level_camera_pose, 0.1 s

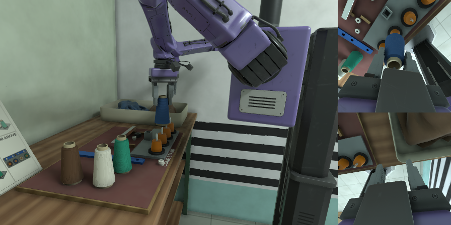R 20 155 1076, 0 100 0, 21 0 98, 50. L -21 147 779, 0 100 0, 95 0 30, 43. Base. Camera 341, 1 23 97, 100 -3 0
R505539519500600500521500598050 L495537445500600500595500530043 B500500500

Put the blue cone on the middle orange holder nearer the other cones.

L495541445500600500595500530037
